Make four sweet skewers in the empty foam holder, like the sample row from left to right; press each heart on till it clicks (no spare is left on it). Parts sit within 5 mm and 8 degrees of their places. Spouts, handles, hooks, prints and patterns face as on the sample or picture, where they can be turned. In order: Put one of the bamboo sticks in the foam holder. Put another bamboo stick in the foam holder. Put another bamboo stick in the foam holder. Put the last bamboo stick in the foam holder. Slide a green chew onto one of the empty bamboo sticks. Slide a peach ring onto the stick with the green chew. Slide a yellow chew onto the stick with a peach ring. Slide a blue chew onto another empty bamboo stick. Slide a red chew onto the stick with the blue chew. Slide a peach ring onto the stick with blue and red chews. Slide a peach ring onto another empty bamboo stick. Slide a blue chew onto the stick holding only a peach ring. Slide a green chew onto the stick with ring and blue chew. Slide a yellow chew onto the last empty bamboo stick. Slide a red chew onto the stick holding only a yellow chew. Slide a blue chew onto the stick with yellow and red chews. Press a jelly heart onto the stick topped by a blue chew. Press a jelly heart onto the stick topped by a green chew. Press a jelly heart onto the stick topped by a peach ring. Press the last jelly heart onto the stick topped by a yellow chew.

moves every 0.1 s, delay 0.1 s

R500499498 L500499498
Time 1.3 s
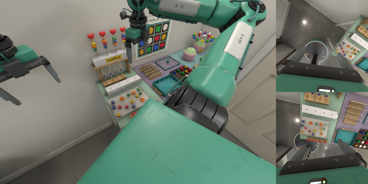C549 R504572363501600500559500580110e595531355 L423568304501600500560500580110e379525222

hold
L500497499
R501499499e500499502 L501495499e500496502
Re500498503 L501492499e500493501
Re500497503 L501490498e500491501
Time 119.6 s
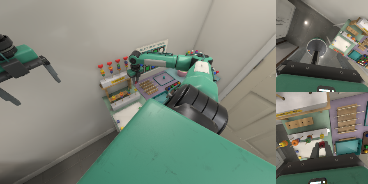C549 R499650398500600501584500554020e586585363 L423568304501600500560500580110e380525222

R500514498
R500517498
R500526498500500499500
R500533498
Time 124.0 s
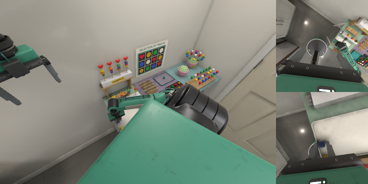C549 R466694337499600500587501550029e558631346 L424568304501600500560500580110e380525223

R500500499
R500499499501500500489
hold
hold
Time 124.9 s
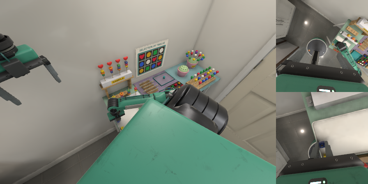C549 R466688337499600501587500549020e559629348 L424568304501600500560500580110e380525222

R513465520
R518468531
R521471537500499500500
R522472539500498500500
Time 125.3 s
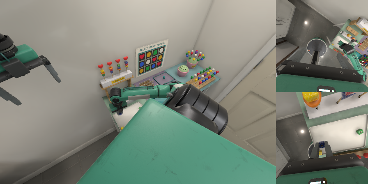C549 R473675349499600501587501550020e566619355 L424568304501600500560500580110e380525222

R523472540
R523472540500499499500
R523472539
R522472539500499500500
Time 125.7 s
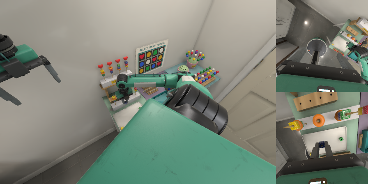C549 R482663367500600500586500552020e575605360 L424568304501600500560500580110e380525222

R523473540500499500500
R523473539500499500500
R523472539500499500500
R522472538501499500500
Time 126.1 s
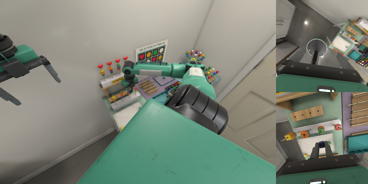C549 R492652384499600500585501553020e583591363 L423568304501600500560500580110e380525222

R521473537501499500500
R517478529500499500500
R512484521
R507492510
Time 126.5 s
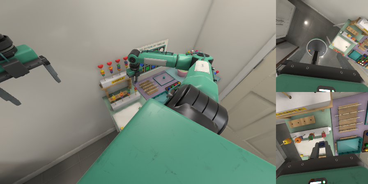C549 R499643397499600500584501554020e586582363 L423568304501600500560500580110e379525222

hold
hold
hold
hold
R499510498
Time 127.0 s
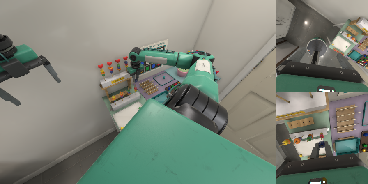C549 R499643398499600500584501554020e586581363 L423568304501600500560500580110e380525222

R498520498501500499500
R498521498
R499516498
R500518498
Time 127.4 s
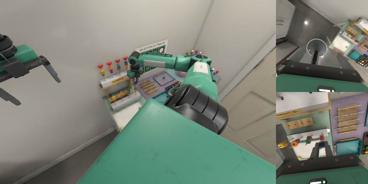C549 R499651398500600501584499554020e585586363 L423568304501600500560500580110e380525222

R501522498
R501525499
R501523499
R501515499
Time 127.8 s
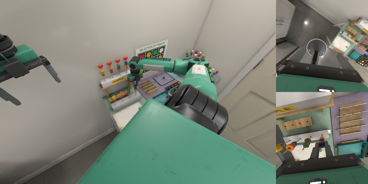C549 R498660398500600501584500554020e584591362 L423568304501600500560500580110e380525222

hold
hold
R501501498500499500509
hold
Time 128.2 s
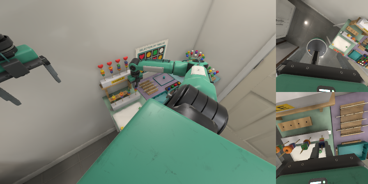C549 R499661398500600501584499554024e584591362 L423568304501600500560500580110e380525222

hold
hold
R501498496
R508497486
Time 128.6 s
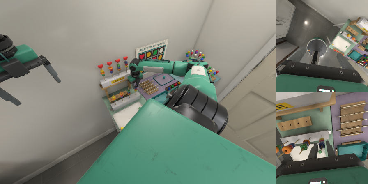C549 R499662397500600501584499555029e584591362 L423568304501600500560500580110e380525222

R516496474500500500514
R524499463
R528503456
R529508453
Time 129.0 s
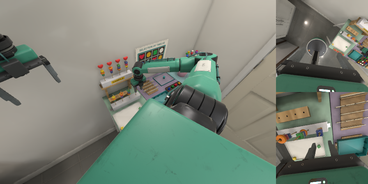C549 R507662384500600501584499555043e592575361 L423568304501600500560500580110e379525222

R528511452
R528514453
R528514453
R528514453
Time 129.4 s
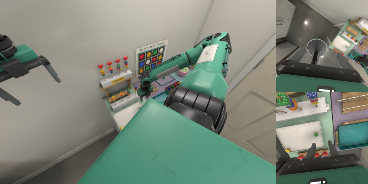C549 R519668364500600501584499555043e592555362 L423568304501600500560500580110e380525222

R528514453
R527516455
R524518460
R516521474
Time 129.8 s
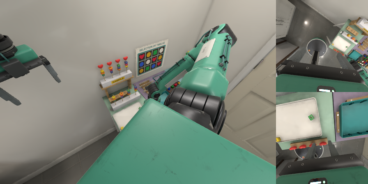C549 R530675346500600500584500555043e592552363 L423568304501600500560500580110e379525222

R507522488
R502514497
hold
R500499498
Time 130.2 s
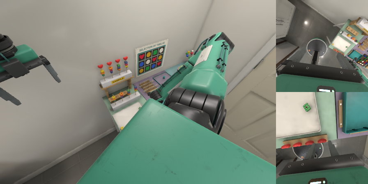C549 R532681343500600500584500555043e593559362 L423568304501600500560500580110e379525222

R500499498
R500501499
R501509499
R501518498500501500500
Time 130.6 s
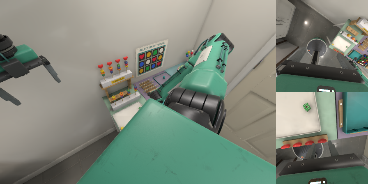C549 R532683343500600500584500555043e594561362 L423568304501600500560500580110e380525222

R501520498
R500516498
R500510499
R500505499
